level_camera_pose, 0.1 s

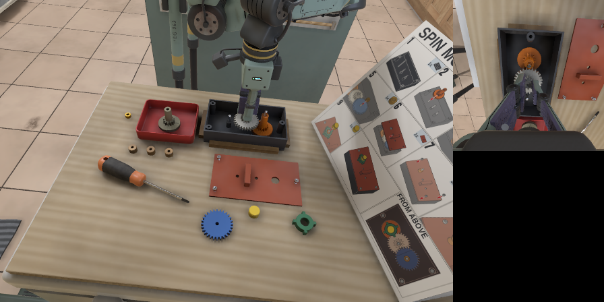R 80 434 472, 0 100 1, -3 1 -100, 11. Base. Camera 516, 5 78 63, 100 -7 0
R520608368500600501497501400011 B500500500

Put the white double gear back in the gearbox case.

R520610368500600501497501400007
